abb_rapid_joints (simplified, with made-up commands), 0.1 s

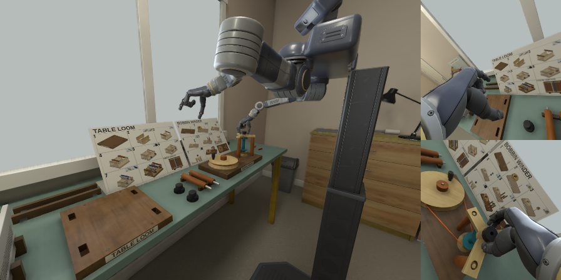R joints 66 89 -106 87 99 -38 -16, 536 -294 229, -1 -1 -100, 85 53 -1, 45, tips 15 16 124, 24 77 125, 7 77 125, -10 40 66, -22 39 60. L joints 82 97 -83 131 40 -80 90, 461 339 412, 39 13 -91, -76 -51 -40, 57, tips 15 2 124, 15 -96 125, 6 -44 74, -10 -40 66, -22 -39 60. Torso joints 819. Base. Camera -90 812 438, 65 -73 -21, -74 -67 0
T_ROB_R: MoveAbsJ [65.6,89.2,-106.1,87.4,99.5,-38.2,-15.8], v10, fine, tool0;
T_ROB_R: g_MoveTo 45.2;
T_ROB_R: Set_thumb [14.9,16.5,124.4];
T_ROB_R: Set_index [24.1,76.5,125.4];
T_ROB_R: Set_middle [6.7,76.8,124.8];
T_ROB_R: Set_ring [-10.1,40.1,65.8];
T_ROB_R: Set_little [-21.6,38.7,59.9];
T_ROB_L: MoveAbsJ [81.6,96.8,-83.0,130.6,39.5,-79.6,89.5], v10, fine, tool0;
T_ROB_L: g_MoveTo 56.6;
T_ROB_L: Set_thumb [15.1,1.8,124.1];
T_ROB_L: Set_index [15.4,-95.5,125.4];
T_ROB_L: Set_middle [6.4,-44.0,74.5];
T_ROB_L: Set_ring [-9.9,-40.3,65.8];
T_ROB_L: Set_little [-21.8,-39.0,59.8];
Set_torso [819.1];
Set_base [0.0,0.0,0.0];

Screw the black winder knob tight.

T_ROB_R: MoveAbsJ [64.4,79.0,-93.4,78.8,103.7,-55.5,-42.9], v600, fine, tool0;
T_ROB_R: Set_thumb [14.8,16.6,124.4];
T_ROB_R: Set_index [24.0,76.4,125.4];
T_ROB_R: Set_middle [6.7,76.6,124.7];
T_ROB_R: Set_ring [-10.2,40.2,65.3];
T_ROB_R: Set_little [-21.4,38.6,60.0];
T_ROB_L: MoveAbsJ [81.6,96.8,-82.9,130.5,39.6,-79.5,89.4], v10, fine, tool0;
T_ROB_L: g_MoveTo 57.0;
T_ROB_L: Set_thumb [15.0,1.9,124.6];
T_ROB_L: Set_index [15.4,-95.7,125.4];
T_ROB_L: Set_middle [6.4,-44.1,73.7];
T_ROB_L: Set_ring [-10.1,-40.0,65.7];
T_ROB_L: Set_little [-21.6,-39.1,59.9];
Set_base [0.1,0.0,0.0];
